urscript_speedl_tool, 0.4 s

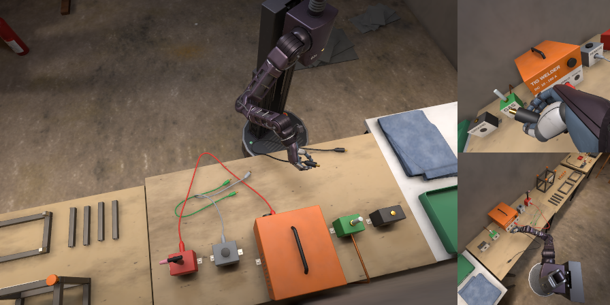R 297 1036 451, 86 46 -22, -38 29 -88, 16, tips 12 26 104, 21 56 105, 6 54 105, -8 36 47, -18 35 42. Base. Camera 2123, -3 90 44, 100 3 0

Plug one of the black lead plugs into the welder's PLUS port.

speedl(in_tool([-0.151, 0.199, -0.012, -0.58, 0.07, 0.78]), a=5)
rq_move(252)
set_thumb([0.000, 0.000, 0.000])
set_index([0.000, 0.000, 0.000])
set_middle([0.000, 0.000, 0.000])
set_ring([0.000, 0.000, 0.000])
set_little([0.000, 0.000, 0.000])
set_base([0.000, 0.000, 0.000])
